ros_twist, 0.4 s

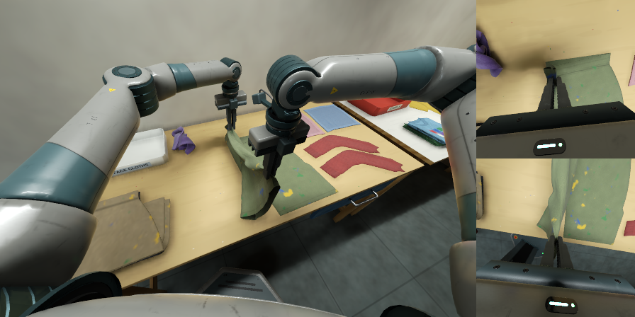R 420 -60 1025, 0 0 -100, 45 -89 0, 8. L 765 94 922, 0 0 -100, 44 -90 0, 8. Base. Head 5 48. Camera 135 5 1401, 66 6 -75, 9 -100 0

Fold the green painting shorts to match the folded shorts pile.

right_twist: {linear: {x: 0.000, y: 0.001, z: 0.000}, angular: {x: 0.00, y: 0.00, z: 0.00}}
right_gripper: {position: 0.004}
left_twist: {linear: {x: 0.000, y: 0.000, z: -0.001}, angular: {x: 0.00, y: 0.00, z: 0.00}}
left_gripper: {position: 0.007}
cmd_vel: {linear: {x: 0.000, y: 0.000}, angular: {z: 0.000}}
head: {pan: 0.00, tilt: 0.00}
